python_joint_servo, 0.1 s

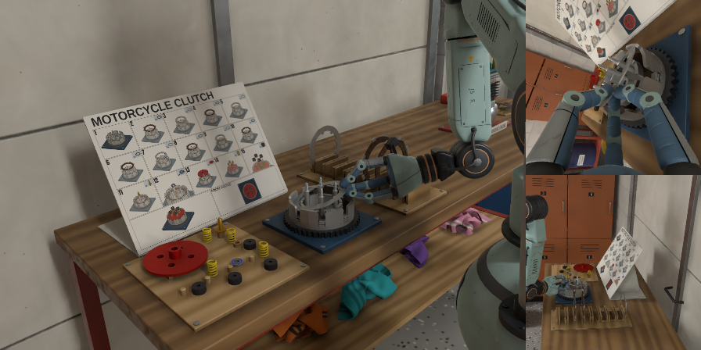R joints 40 52 134 98 81 -9, 392 -36 925, 70 67 -24, -18 -16 -97, 0, tips 0 -9 147, 6 4 146, -5 4 146. Torso joints 306. Base. Camera -214 694 1334, 72 -59 -37, -65 -75 -6
arm.servo_j([0.694, 0.902, 2.341, 1.713, 1.413, -0.162])
arm.gripper.move(0.000)
arm.move_thumb(0.000, -0.009, 0.147)
arm.move_index(0.006, 0.004, 0.146)
arm.move_middle(-0.005, 0.004, 0.146)
torso.move(0.306)
base.move(0.000, 0.000, 0.000)

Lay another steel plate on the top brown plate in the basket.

arm.servo_j([0.700, 0.901, 2.344, 1.706, 1.414, -0.163])
arm.move_thumb(0.000, -0.010, 0.147)
arm.move_index(0.007, 0.004, 0.146)
arm.move_middle(-0.006, 0.004, 0.146)
